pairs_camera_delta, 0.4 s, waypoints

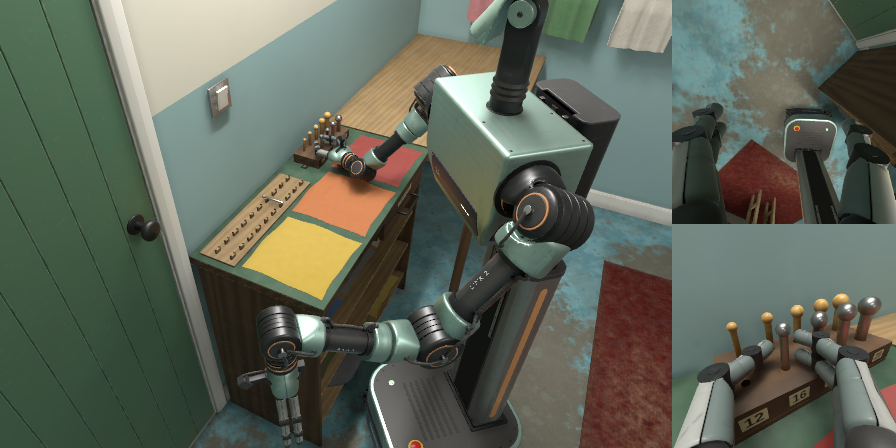R -51 -297 1812, -60 -50 62, 80 -39 46, 22, tips 0 -20 145, 12 19 146, -12 19 146. L -100 363 1005, -1 76 65, -24 -64 73, 126, tips 0 75 145, 12 -74 147, -12 -74 147. Base. Camera 1828, 1 -75 -66

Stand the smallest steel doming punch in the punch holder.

R: position x=+2 y=+2 z=-2 grip=+1 thumb thumb_x=+0 thumb_y=-1 thumb_z=+0 index index_x=+0 index_y=+1 index_z=+0 middle middle_x=+0 middle_y=+1 middle_z=+0 | L: position x=+0 y=+0 z=+0 rotation rx=+0.0 ry=+0.0 rz=+0.1 | base forward=+0 left=+0 turn_left=+0.0
